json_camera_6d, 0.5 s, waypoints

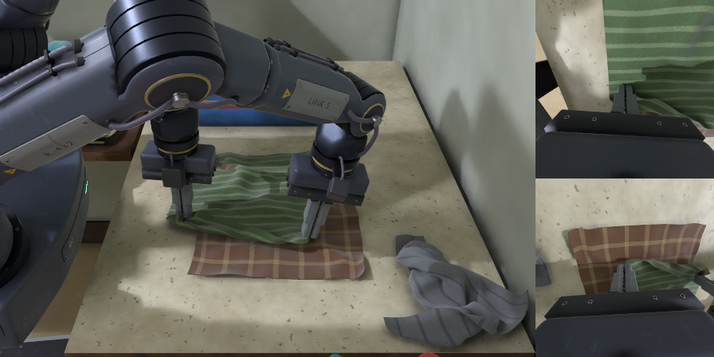R 67 78 861, -20 79 58, -98 -15 -14, 2. L -142 51 936, -1 81 59, 99 8 -9, 2. Base. Camera 611, 0 -81 -59
{"right": {"position": [0.067, 0.078, 0.861], "rotation": [0.026, 0.594, -0.804, -0.980, -0.145, -0.139], "gripper": 0.002}, "left": {"position": [-0.142, 0.051, 0.936], "rotation": [0.121, -0.584, 0.803, 0.993, 0.080, -0.092], "gripper": 0.002}, "base": [0.000, 0.000, 0.000]}

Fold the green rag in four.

{"right": {"position": [0.067, 0.078, 0.861], "rotation": [0.026, 0.594, -0.804, -0.979, -0.146, -0.139], "gripper": 0.003}, "left": {"position": [-0.146, 0.044, 0.923], "rotation": [0.102, -0.633, 0.768, 0.995, 0.063, -0.080], "gripper": 0.003}, "base": [0.000, 0.000, 0.000]}
